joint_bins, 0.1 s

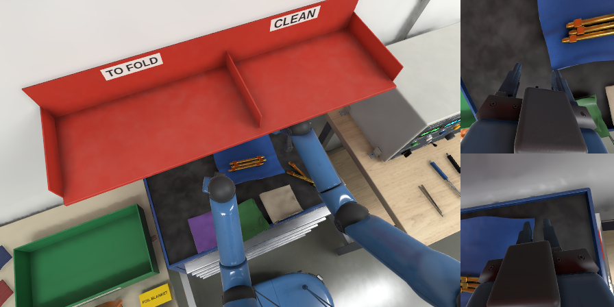R joints -8 37 68 -1 -64 2, 785 -123 55, 66 7 -75, 11 -99 0, 26. L joints -8 17 108 -4 -101 -20, 593 165 55, 41 2 -91, -39 -90 -19, 62. Torso joints 740. Base. Camera 249 197 991, 43 -11 -90, -29 -96 -2

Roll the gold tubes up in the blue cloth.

131 120 144 135 117 119 70 127 131 124 129 128 118 167 128 128 128 128
